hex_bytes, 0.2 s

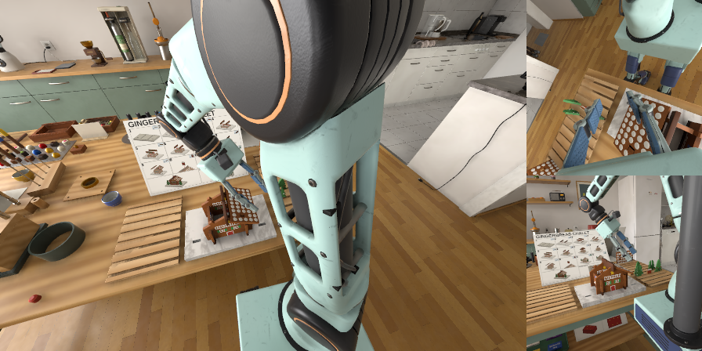R -16 412 314, 59 79 -14, -54 26 -80, 56. Base. Camera 1388, 0 72 70, 100 0 0

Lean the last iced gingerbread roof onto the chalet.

7C16D17DE6C079E6D3982800800800
